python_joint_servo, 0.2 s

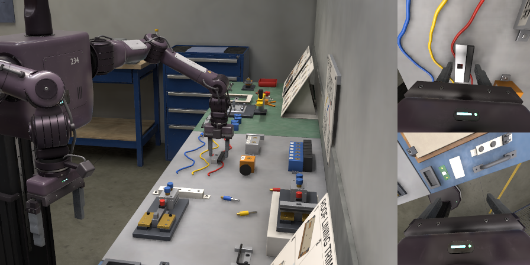R joints -22 121 15 123 -65 18 138, 384 -341 211, 0 0 -100, 0 -100 0, 110. L joints 88 89 -120 72 -60 9 -2, 321 637 27, 0 0 -100, 98 21 0, 54. Torso joints 810. Base. Camera 1018 -998 694, -41 86 -31, 90 43 -1
right.servo_j([-0.388, 2.114, 0.256, 2.155, -1.134, 0.313, 2.401])
right.gripper.move(0.110)
left.servo_j([1.542, 1.552, -2.089, 1.265, -1.046, 0.155, -0.037])
left.gripper.move(0.054)
torso.move(0.810)
base.move(0.000, 0.000, 0.000)

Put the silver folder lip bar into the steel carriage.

right.servo_j([-0.387, 2.113, 0.255, 2.156, -1.134, 0.312, 2.401])
left.servo_j([1.522, 1.542, -2.099, 1.259, -1.016, 0.165, -0.027])
base.move(0.000, 0.000, 0.001)
